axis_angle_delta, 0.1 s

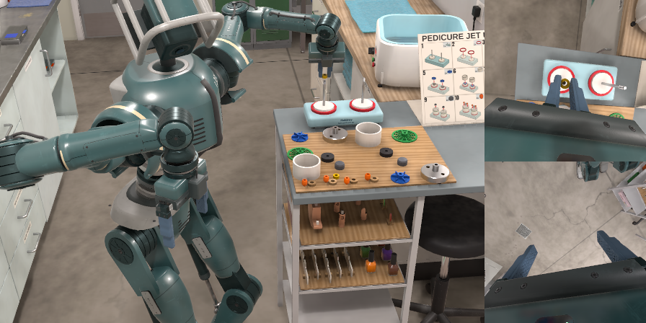R 299 -376 291, 0 0 -100, 0 100 0, 110. L 201 616 176, -18 38 -91, 91 42 0, 16. Base. Camera 873 -1181 1040, -41 74 -53, 89 46 -4

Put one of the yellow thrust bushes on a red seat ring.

right position: 0.0 0.0 0.0
left position: 0.1 0.0 -0.1; gripper: 1.2
base: 0.0 0.0 0.0
